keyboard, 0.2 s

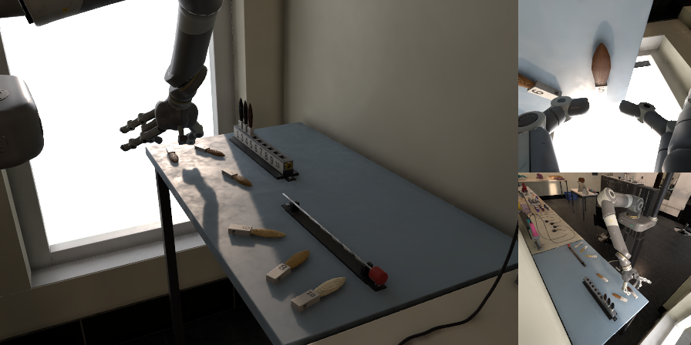R -263 459 1285, -30 81 51, -94 -15 -31, 42, tips 0 -34 158, 30 125 157, 0 32 160, -30 125 157. Camera 500, -1 40 92, 100 2 0

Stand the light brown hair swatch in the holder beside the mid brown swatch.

> d1 f18 w1 x22 thumb 0 14 0 middle 0 -12 0
